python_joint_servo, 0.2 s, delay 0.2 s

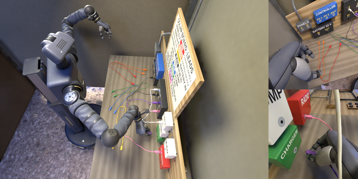R joints 99 64 -128 111 -139 94 6, 505 -480 53, 58 -26 -77, -42 -91 0, 0, tips 18 36 125, 16 56 126, 6 45 63, -10 43 56, -22 42 51. L joints 140 84 -98 121 -68 83 -146, 385 290 362, -6 -25 -97, -97 26 -1, 24, tips 16 -20 125, 15 -74 126, 6 -43 74, -10 -40 66, -22 -39 59. Torso joints 633. Base. Camera 246 -743 1116, 22 52 -83, 95 -32 5
right.servo_j([1.736, 1.118, -2.234, 1.940, -2.424, 1.638, 0.103])
right.gripper.move(0.000)
right.move_thumb(0.018, 0.036, 0.125)
right.move_index(0.016, 0.056, 0.126)
right.move_middle(0.006, 0.045, 0.063)
right.move_ring(-0.010, 0.043, 0.056)
right.move_little(-0.022, 0.042, 0.051)
left.servo_j([2.449, 1.468, -1.710, 2.117, -1.191, 1.447, -2.552])
left.gripper.move(0.024)
left.move_thumb(0.016, -0.020, 0.125)
left.move_index(0.015, -0.074, 0.126)
left.move_middle(0.006, -0.043, 0.074)
left.move_ring(-0.010, -0.040, 0.066)
left.move_little(-0.022, -0.039, 0.059)
torso.move(0.633)
base.move(0.000, 0.000, 0.000)

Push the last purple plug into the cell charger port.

right.servo_j([1.705, 1.085, -2.224, 1.856, -2.426, 1.585, 0.091])
right.move_thumb(0.020, 0.063, 0.112)
right.move_index(0.022, 0.029, 0.112)
right.move_little(-0.021, 0.042, 0.051)
left.servo_j([2.448, 1.469, -1.711, 2.120, -1.192, 1.446, -2.552])
left.move_little(-0.021, -0.039, 0.060)
